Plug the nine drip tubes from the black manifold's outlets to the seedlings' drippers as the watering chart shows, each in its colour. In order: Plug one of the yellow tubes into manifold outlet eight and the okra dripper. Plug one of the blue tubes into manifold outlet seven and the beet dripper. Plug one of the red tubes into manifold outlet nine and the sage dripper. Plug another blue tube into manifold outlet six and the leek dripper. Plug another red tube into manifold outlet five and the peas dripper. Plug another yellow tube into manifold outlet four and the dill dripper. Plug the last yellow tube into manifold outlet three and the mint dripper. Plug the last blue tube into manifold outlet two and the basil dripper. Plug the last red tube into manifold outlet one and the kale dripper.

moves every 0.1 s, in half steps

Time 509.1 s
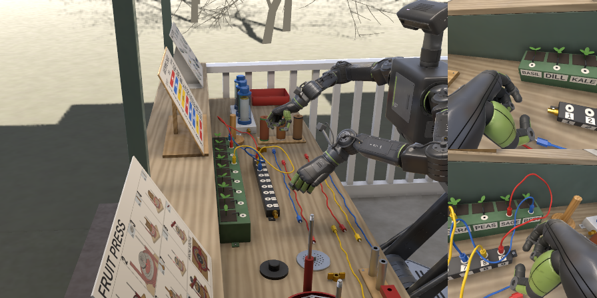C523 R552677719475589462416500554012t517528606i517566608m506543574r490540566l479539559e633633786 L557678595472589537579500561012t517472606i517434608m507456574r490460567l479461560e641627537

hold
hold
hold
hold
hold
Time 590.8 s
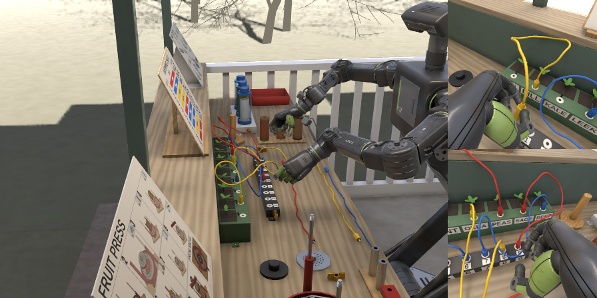C523 R553678706475589462417500555012t517528607i517566608m506543574r490540566l479539559e630627773 L542676611448575541562500578002t520465606i518441608m507455563r490457555l478458550e616630544

L505502526503494506500t499491495
L508508557506486509500
L507514585507480513500t499489494i502510495
L507516599508478517500t500491495i502509496e466582603
L507520605510476519500t500489495i502510495e484606619
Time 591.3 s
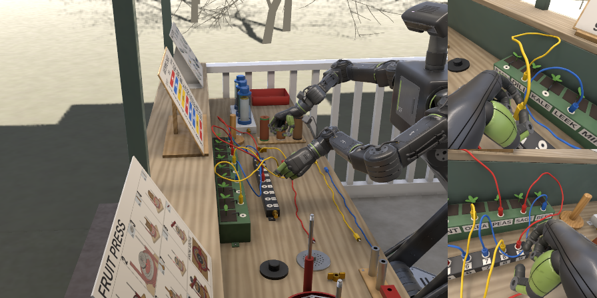C523 R553678706475589462417500555012t517528607i517566608m506543574r490540566l479539559e630627773 L542679628436567537551502586002t520465605i518441608m507455563r490457555l478458550e609642561

L505528601511474517500t500487493i502512493e504608627
L496540590511476517500t500485492i502514492e519598626
L486554578508480514500t501483490i504516490e532584616
L475560558505486511500t501482489i504518489e531558598
L467558538503492509500t502480487i502520487
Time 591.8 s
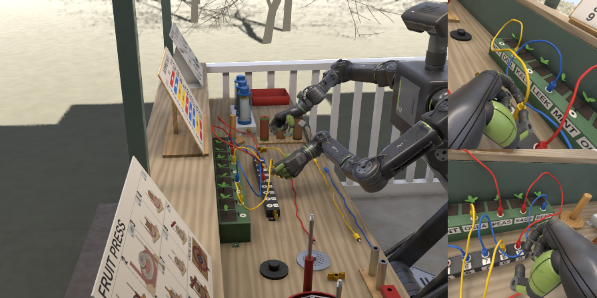C523 R554678706475589462417500555012t517528607i517566608m506543574r490540566l479539559e630627773 L540689650422556528534500594001t519464605i519441608m507455563r490457555l478458550e614666593

L466548519501496504500
L473532507i504519487
L484514498
Lt501482489i504518489
Lt500486492i503514492m500499499
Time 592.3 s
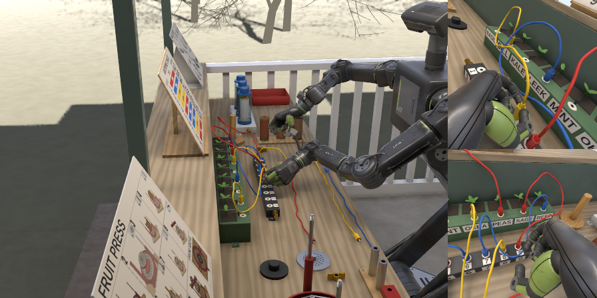C523 R553678706475589462417500555012t517528607i517566608m506543574r490540566l479539559e630627773 L533699654420553526531500595001t520464605i519441608m507455563r490457555l478458550e615667600

Lt499490495i502512494r500499499l500499499
Lt499491496i502511495
L501498499l500500501
L500498497r500500501l500501501
L501498496
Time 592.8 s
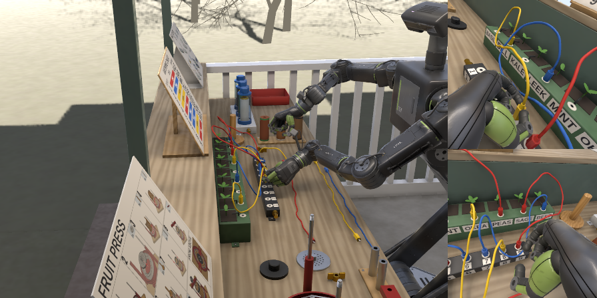C523 R553678706475589462417500555012t517528607i517566608m506543574r490540566l479539559e630627773 L533699654420553526531500595002t519465606i518441608m507454562r490456555l478458550e615666600

hold
hold
hold
L500502494
L499506493
L500508494
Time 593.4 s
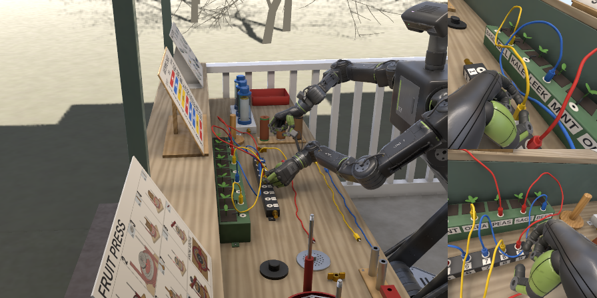C523 R553678706475589462417500555012t517528607i517566608m506543574r490540566l479539559e630627773 L532700653420553526531500595002t519465606i518442608m507454562r490456556l477458551e615667599

L501508499499500501500
L503510503490500504500
L504510504482500507500
L506506503486500505500t500488494i502512493m500501501l501500500
Lt500486493i503514492
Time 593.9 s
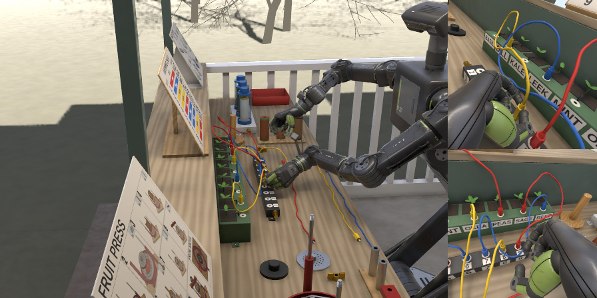C523 R554678706475589462417500555012t517528607i517566608m506543574r490540566l479539559e630627773 L532702654418552522531510594002t519465606i518442608m507454562r490456556l478458551e615667603

Lt501484491i504516490
Lt501482490i504518489
Lt502479487i505520486
L503504497496500493500i505521485
L504508499493500487500
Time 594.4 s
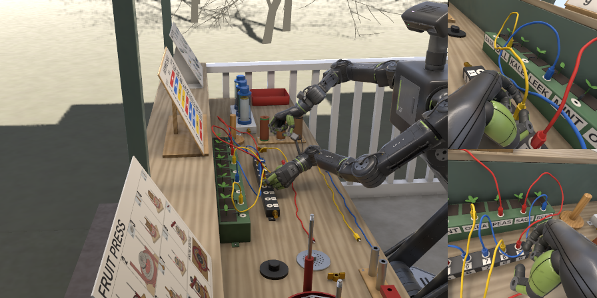C523 R553678706475589462417500555012t517528607i517566608m506543574r490540566l479539559e630627773 L532702653418554521531511594001t520464606i518441608m507455563r490456556l478458551e615667603

L506510500493500490500
L506514500494500497500
L506518500
L506522500
L506524500
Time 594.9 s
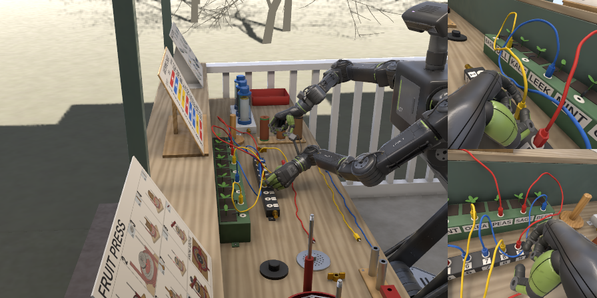C523 R554678706475589462417500555012t517528607i517566608m506543574r490540566l479539559e630627773 L533704653420557518531514594000t522463605i518441608m507455563r490456556l478458551e615667604

L506524500
L506520500
hold
L506520500
hold
L506518500
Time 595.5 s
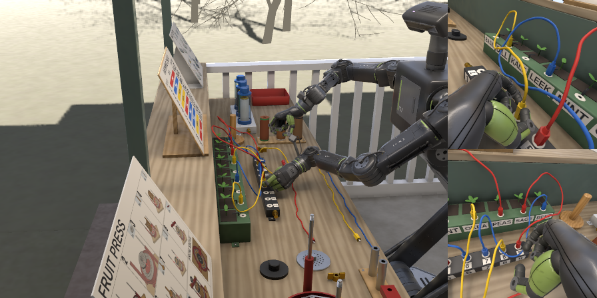C523 R554678706475589462417500555012t517528607i517566608m506543574r490540566l479539559e630627773 L532704653420557518531515594000t522463605i518441608m507455563r490456556l478458551e616667605

L504508499
L503500500t499484491i504517490e494494497
L503498500t499494497i501506497
Lt500501500i500499500
Lt501503500i500497500
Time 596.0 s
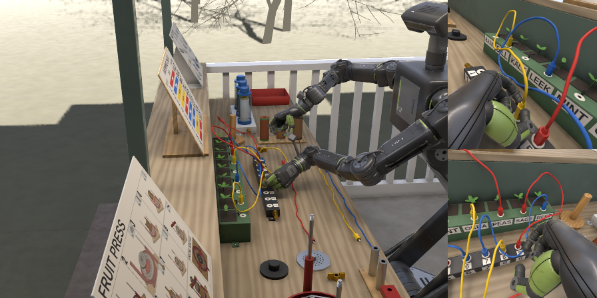C523 R553678706475589462417500555012t517528607i517566608m506543574r490540566l479539559e630627773 L533704653420558518532514594002t522465606i518440608m507455563r490456556l478458551e615666604

Lt501505501i500496500
Lt498508500i499494499m500501505r500502503l500502504
Lt496506502i499494499m500502507r500501503l500501503
Lt496503500i499497500m500502508r500501505l501502506
Lm500500506r500501503
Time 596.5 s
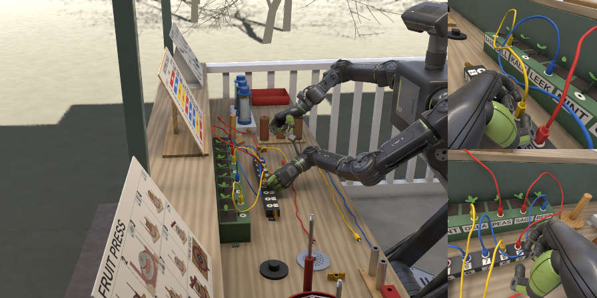C523 R553678706475589462417500555012t517528607i517566608m506543574r490540566l479539559e630627773 L533704654421558518532514594012t518472607i517433608m507458570r490458560l478460555e615666604

Lm500499505r500503504l500500503
L504496496i500501500r500501504l500500502
R508502500507496499500 L517488492r500501503l500500502
R516506502513492496500 L531478486499502499500t499500500r500500502
R523510503520490495500 L536472474494512491500r500500502
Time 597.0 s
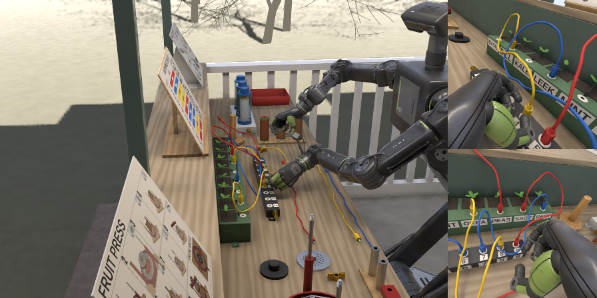C523 R556679707478592467415498552012t517528607i517566608m506543574r490540566l479539559e630627773 L537702652422559519534514593012t518472606i517434608m507456574r490460565l478461559e615667600

R527512505523488495500 L536472462486522483500l501500501
R528514503524486493500 L529474458481528477500
R527514505526486492500 L520478458481532474500e487470418
R527514505526486492500 L516480459479534473500
R527514505524486493500 L516480459479534473500
